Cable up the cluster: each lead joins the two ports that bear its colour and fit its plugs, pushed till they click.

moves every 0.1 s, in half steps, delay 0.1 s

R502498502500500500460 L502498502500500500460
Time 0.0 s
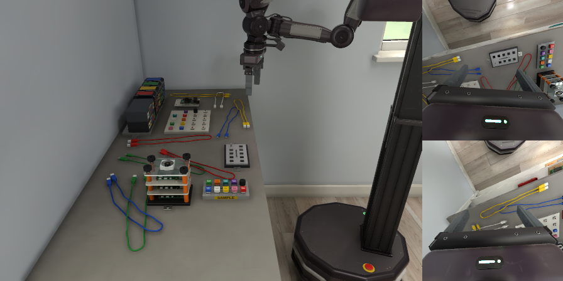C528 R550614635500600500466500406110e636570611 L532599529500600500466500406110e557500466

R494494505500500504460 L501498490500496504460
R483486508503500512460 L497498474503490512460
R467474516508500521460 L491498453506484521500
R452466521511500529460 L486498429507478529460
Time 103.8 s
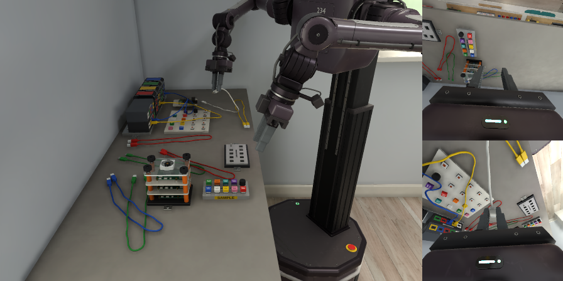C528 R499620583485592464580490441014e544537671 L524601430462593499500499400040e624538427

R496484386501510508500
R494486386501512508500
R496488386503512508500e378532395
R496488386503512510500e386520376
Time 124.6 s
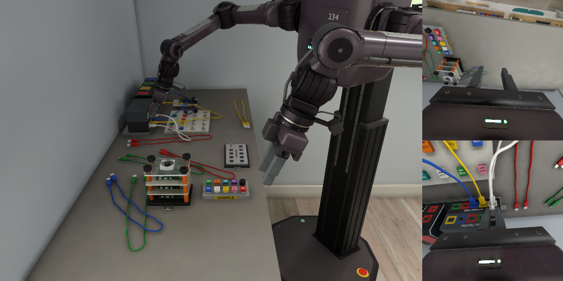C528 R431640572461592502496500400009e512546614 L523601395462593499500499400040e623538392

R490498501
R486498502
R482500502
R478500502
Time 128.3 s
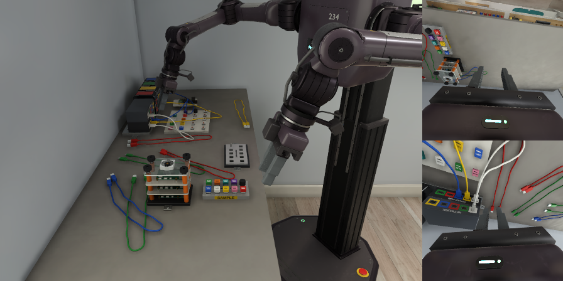C528 R443628558469594485543500410017e517543619 L523601395462593499500499400040e623538392

R562494419506428495500e477492476
R564496419506430495500
R563496417506430495500
R565498416506430495500
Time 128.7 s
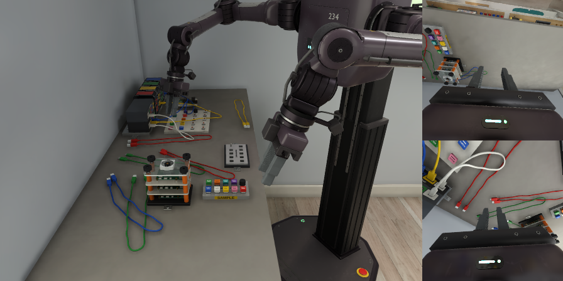C528 R456627540484596476584501446017e513542615 L523601395462593499500499400040e623538392

R565498414506430497500
R565498414508430497500e458492432 Le492500501
R563500417508430499500e455492422
R563502417508430501500e463492416
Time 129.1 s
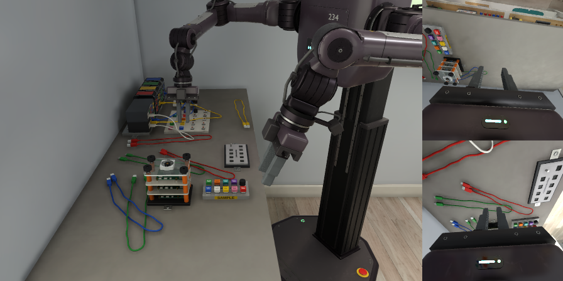C528 R470627521499597477600500498017e505542603 L523601395462593499500499400040e623538392

R567510414506430501500e464496409
R567520416506430503500e471500401
R564532419506434503500
R560548421504442504500
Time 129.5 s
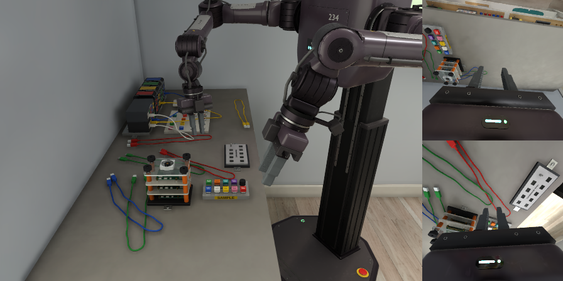C528 R485630502509598484587500550017e497540584 L523601395462593499500499400040e623538392

R549564436502454504500
R537570456502466504500
R520560478500482502500
R508544495500494500500
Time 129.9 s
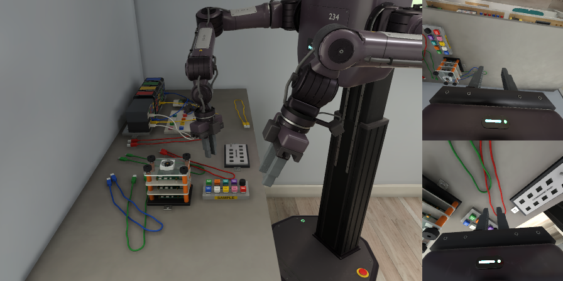C528 R494644488511599491566500575017e496546565 L523601395462593500500499400040e623538392

R500522502
hold
hold
hold
hold
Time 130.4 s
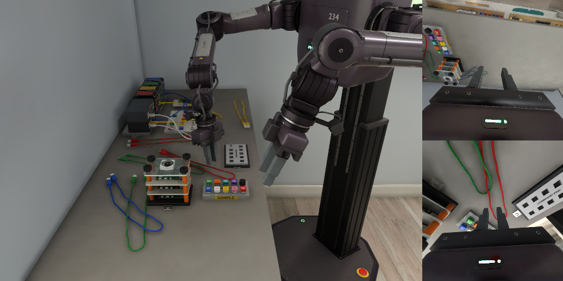C528 R494649488511599491565500576017e496549562 L523601395462593499500499400040e623538392

hold
R501498506
hold
R501498506
R500498504
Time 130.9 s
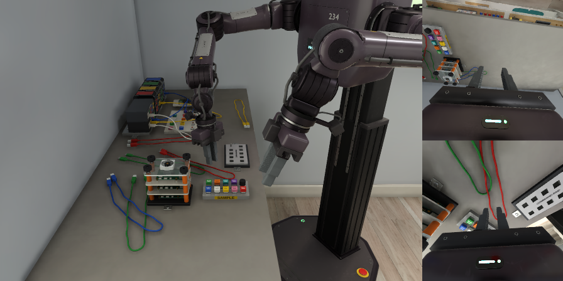C528 R494649489511599491565500576017e496549562 L523601395462593499500499400040e623538392

hold
R500500502
R500512498500504500500
R497526494500508500500
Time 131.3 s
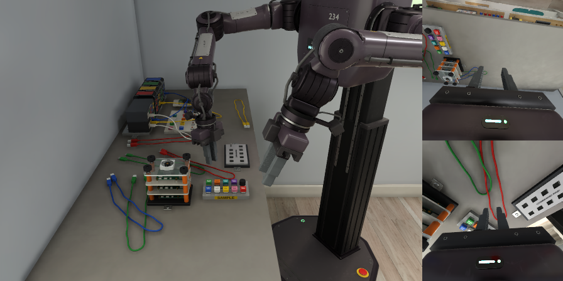C528 R494649489511599491566500575017e496549562 L523601395462593499500499400040e623538392

R497534492500508502500
R499536494500508502500e504514477
R502534496e504512479
R502528496498502500500e504516483
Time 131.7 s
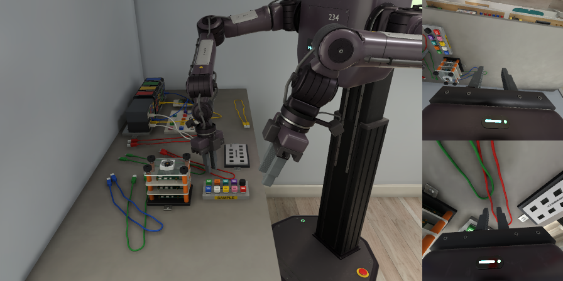C528 R493657487510599491570500571017e497552559 L523601395462593499500499400040e623538392

R502518500e505518493
R502510504e503510494
hold
hold
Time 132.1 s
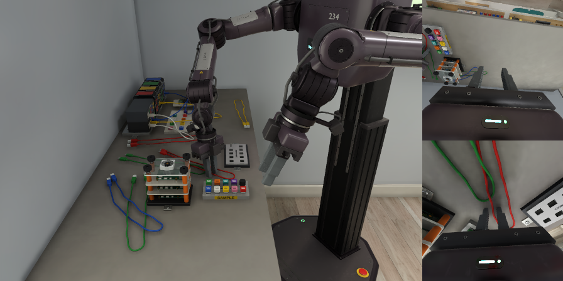C528 R494660486510599490571501571017e497555558 L523601395462593499500499400040e623538392

R502502504500500500482
hold
hold
hold
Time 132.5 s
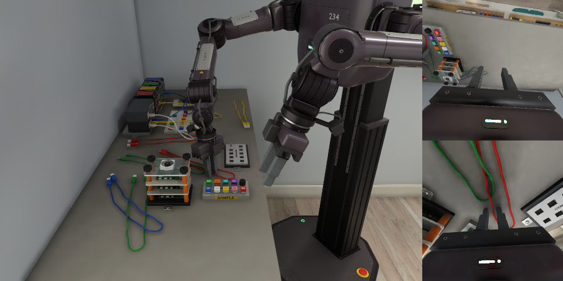C528 R494660486509599490571501571017e497555557 L523601395462593500500499400040e623538392

hold
R498502500
hold
hold
R508490495
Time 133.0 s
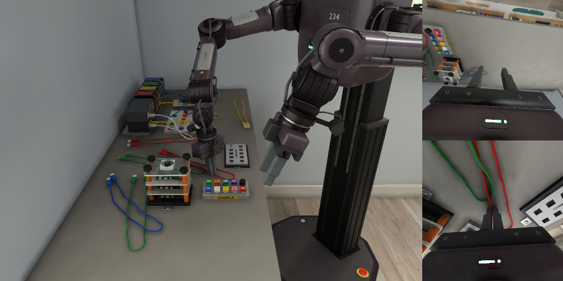C528 R494660486510599490571500571002e497555557 L523601395462593499500499400040e623538392

R517476490
R525460489500498500500
R529450489500496500500
R535442486
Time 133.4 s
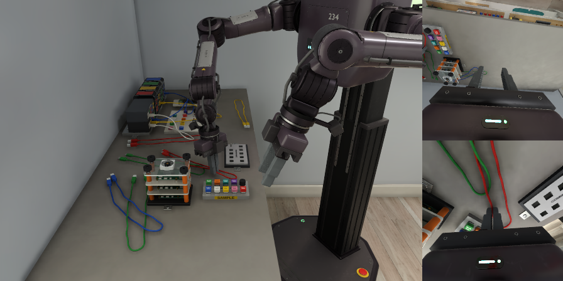C528 R498654484510599490570500572002e497552557 L523601395462593500500499400040e623538392

R537438486500496500500
R536438484
R536438484500496498500
R537438486500496498500
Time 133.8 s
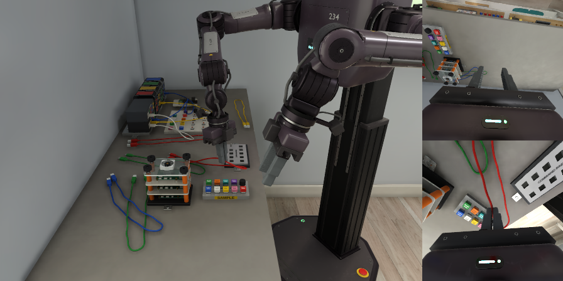C528 R505643480509599490568501573002e496548557 L523601395462593499500499400040e623538392

R535438486500496500500e500464480
R537438486500496500500e503450475 Le496500500
R536438484500496500500e505450475
R536440484500494500500e506454479
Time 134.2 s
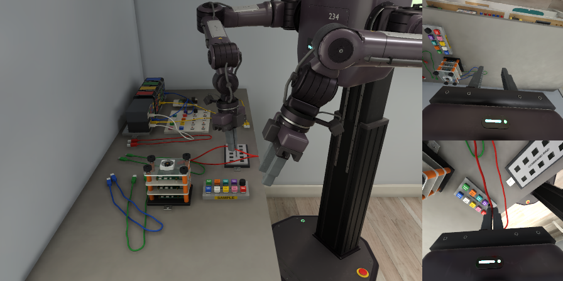C528 R512629477510599490566501575002e497539554 L523601395462593500500499400040e623538392

R535440486e511450475
R531448489500496498500e510458481
R523460491
R514478497
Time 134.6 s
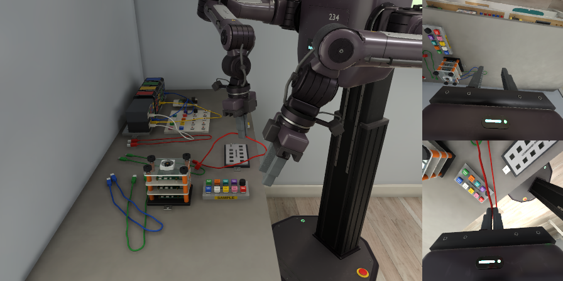C528 R520616473511599491563500577002e498529550 L523601395462593500500499400040e623538392

hold
hold
hold
hold
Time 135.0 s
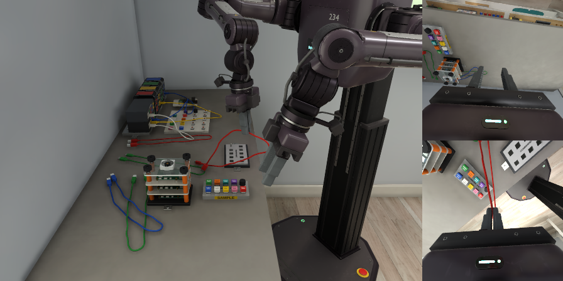C528 R521614472511599491563500578002e499527549 L523601395462593499500499400040e623538392

hold
R498490520500490502500
R495482543500476502500e499468530
R491476565500464500500e501456546
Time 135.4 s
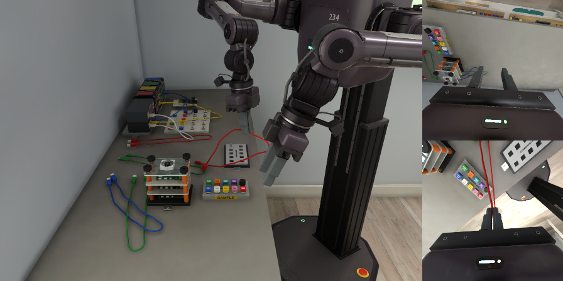C528 R521612475511599491559501581002e499524553 L523601395462593500500499400040e623538392

R487476582500454498500e501464560
R484484590500450498500
R480494593502448500500
R478504593502446502500
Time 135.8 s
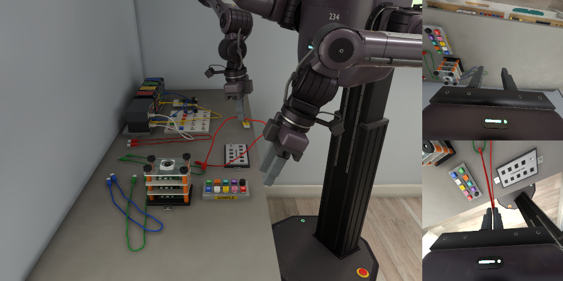C528 R518609490514599495532501595002e498519564 L523601395462593500500499400040e623538392

R478514591500446500500
R476520591500448500500
R476522591502450500500e510498555
R475522589502450502500e512500551
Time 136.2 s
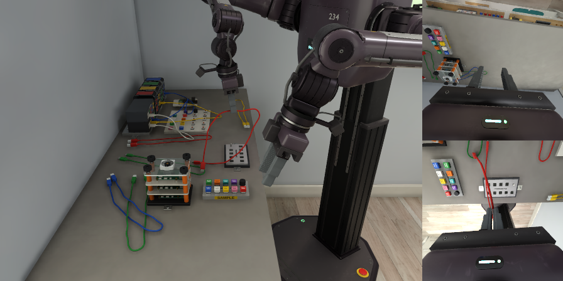C528 R512612512514599502487500599002e500518583 L523601395462593500500499400040e623538392

R475522587500448502500e514504553
R475526587500446500500e516504551
R477530587500446500500
R479534587500444500500
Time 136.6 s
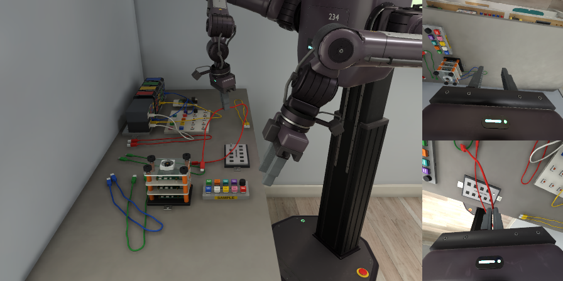C528 R507617529513599507454500589002e503519592 L523601395462593500500499400040e623538392

R481538585500442500500e518528550
R483542580500440502500
R486546576500440502500
R488548574500442500500
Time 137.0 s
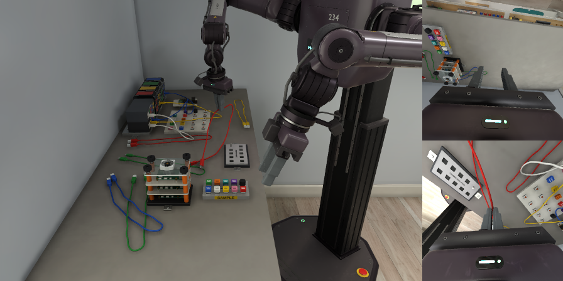C528 R503626547509599511420500561002e508525605 L523601395462593499500499400040e623538392

R490548572502442500500e526548552
R496550573500448502500e536560556
R502554578500456502500e549556561
R514552577500472500500e556546556 Le494506499
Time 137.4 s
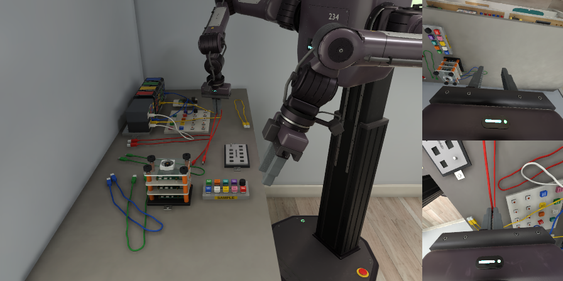C528 R500637563503599514402500522002e515535617 L523601395462593500500499400040e623538392

R530548573500490500500e560532550
R544544568500512502500
R555542560500530500500
R560540556500540500500e550506531
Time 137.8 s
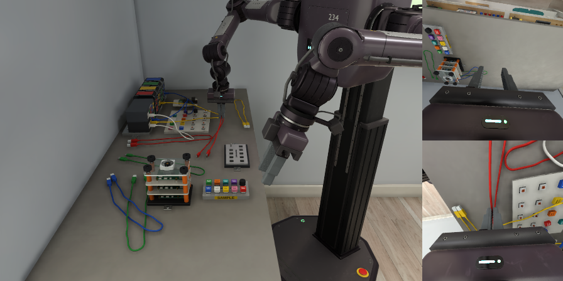C528 R506648580502599514401499514002e529543629 L523601395462593499500499400040e623538392

R558538550500542500500e537496522
R542536534500530500500e515494510
R522530518500516500500e500500500
R509516507500508500500e496502498
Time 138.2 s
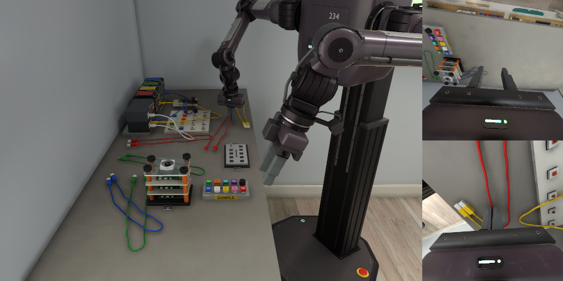C528 R518657590506599514409500541002e538543634 L523601396462593499500499400040e623538392

Re496500498
hold
hold
hold
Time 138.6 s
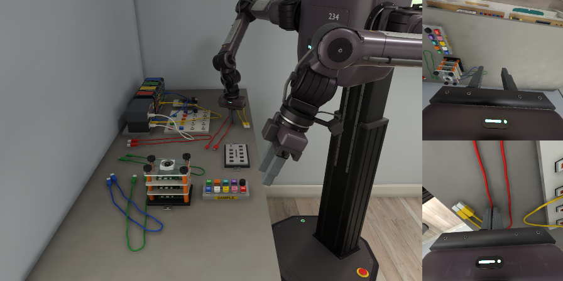C528 R518659591506599513410500544002e538543634 L523601395462593499500499400040e623538392

hold
R502500498
R504500498
hold
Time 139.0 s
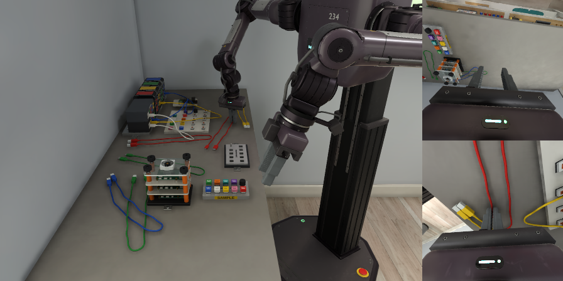C528 R518659591506599514410500544002e537543634 L523601395462593499500499400040e623538392

hold
hold
R502498500500500502513
hold
R502500500
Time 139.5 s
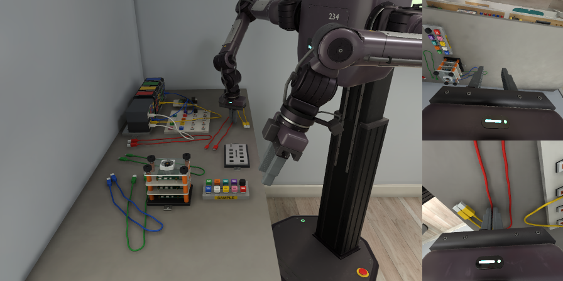C528 R519659591506599514410499544002e538543634 L523601395462593499500499400040e623538392

hold
hold
hold
R502488500
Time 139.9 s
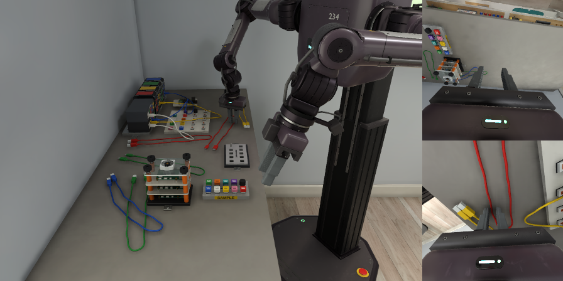C528 R519659591506599514410499544015e537543634 L523601395462593499500499400040e623538392

R500470498
R497452488500510498500
R492438481502528498500
R487440475504546498507
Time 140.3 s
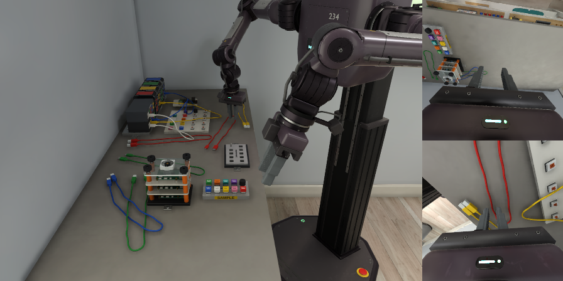C528 R518652589507599513413500549015e540542635 L523601396462593499500499400040e623538392

R485454471504560496500
R484468467504568496500
R484478467502568498500
R482486466502568498500
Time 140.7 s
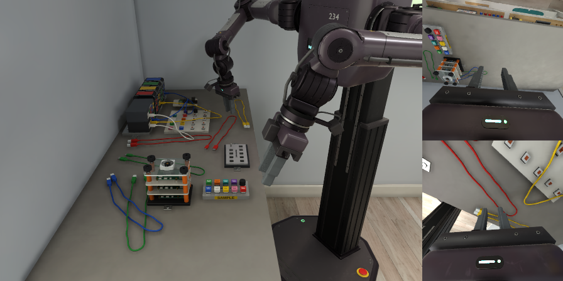C528 R514642582515598510444500583022e536542633 L523601395462593499500499400040e623538392

R482490464500568500500
R482494462500568502500
R482496462500570500500
R480498460498570500500
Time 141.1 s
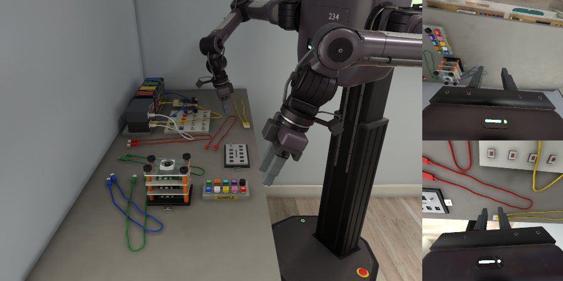C528 R510641574519598502493499600022e531542631 L523601395462593499500499400040e623538392

R480500460498568500500
R480498460498568498500
R478498460497568494500
R480498462495568492500
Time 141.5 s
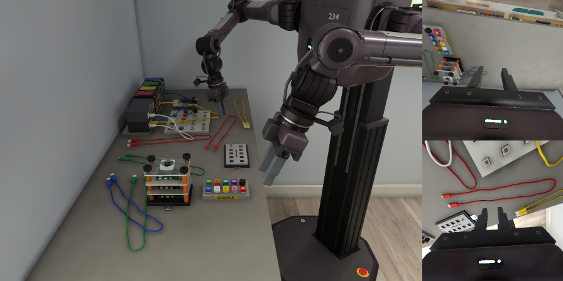C528 R505640565518598491545500589022e528543629 L523601395462593499500499400040e623538392

R480498462493568493500
R480498460491568493500
R482500460489566491500
R482500462487566493500
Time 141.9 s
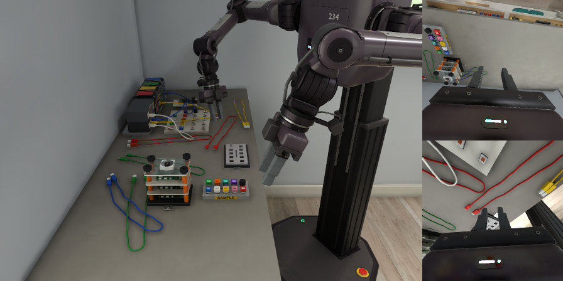C528 R500641556516596476583500555022e527543628 L523601395462593499500499400040e623538392

R478498460485568496500
R478496460488568497500
R479496458490568499500
R479508458490564501500
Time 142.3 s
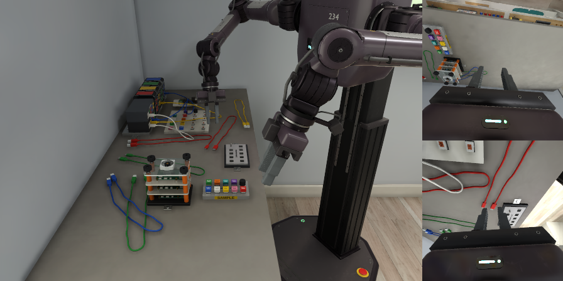C528 R495640547502593462600500506022e529543630 L523601395462593499500499400040e623538392

R482524462492556501500
R487534473496540500500
R493538489498518502500e474506483
R500528500e480500486
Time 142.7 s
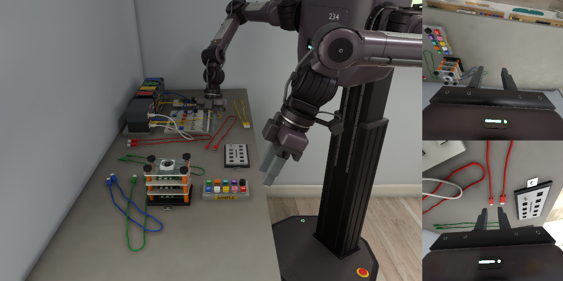C528 R491646540488591460596500470022e526545628 L523601395462593499500499400040e623538392

R502510502e491500493
R502502502500500500500
hold
hold
